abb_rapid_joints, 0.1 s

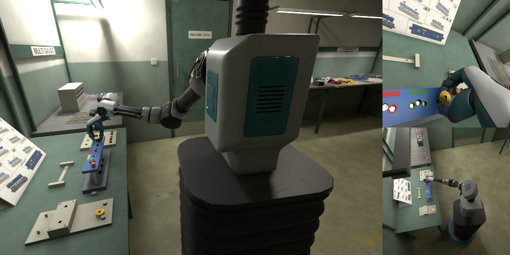R joints 23 41 75 27 -65 18, 518 -564 128, 0 0 -100, 89 -45 0, 22, tips 14 28 124, 25 63 125, 7 67 126, -10 43 56, -22 42 51. Torso joints 459. Base. Camera 198 424 555, -16 -91 -38, -98 18 0
MoveAbsJ [22.9,40.6,74.6,26.8,-65.3,17.9], vmax, fine, tool0;
g_MoveTo 21.9;
Set_thumb [14.3,28.2,124.1];
Set_index [25.4,63.5,125.4];
Set_middle [6.6,66.8,125.8];
Set_ring [-10.2,43.0,56.1];
Set_little [-21.8,41.7,50.7];
Set_torso [458.6];
Set_base [0.0,0.0,0.0];

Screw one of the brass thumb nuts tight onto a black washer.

MoveAbsJ [25.1,44.8,70.0,46.4,-63.9,-9.8], vmax, fine, tool0;
g_MoveTo 29.2;
Set_thumb [13.3,24.2,124.1];
Set_index [25.4,67.5,125.4];
Set_middle [6.6,71.8,125.8];
Set_ring [-10.6,42.5,55.9];
Set_little [-21.4,41.7,50.6];
Set_base [0.1,-0.1,0.0];
